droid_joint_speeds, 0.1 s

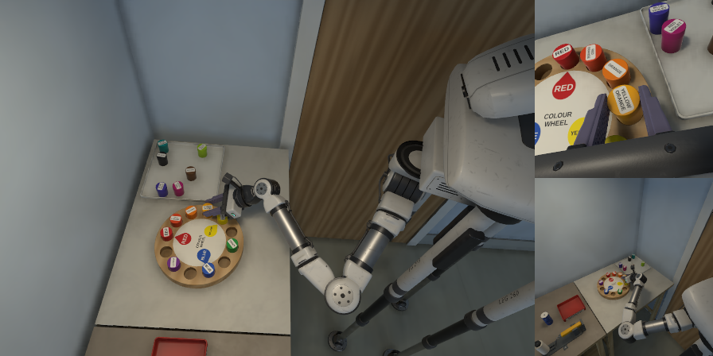R joints -81 67 93 124 -22 -72 119, 787 164 71, 78 24 -57, 29 -96 -1, 35. Torso joints 629. Base. Camera 483 683 1029, 14 -59 -80, -94 -33 8

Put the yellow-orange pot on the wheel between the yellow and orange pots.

[-0.02, -0.03, 0.05, -0.01, 0.06, 0.03, -0.01, 0.77, 0.000, 0.000, 0.000, 0.00]
